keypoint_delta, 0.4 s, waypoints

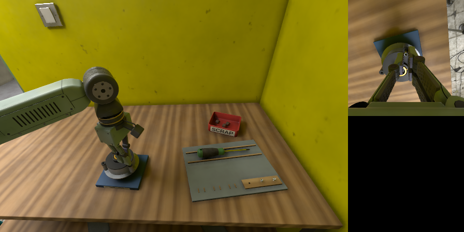R -175 399 347, 0 100 0, -37 0 -93, 7. Base. Camera 511, -3 58 81, 100 6 0

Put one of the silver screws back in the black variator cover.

R501510500497500493503500506 B500500500
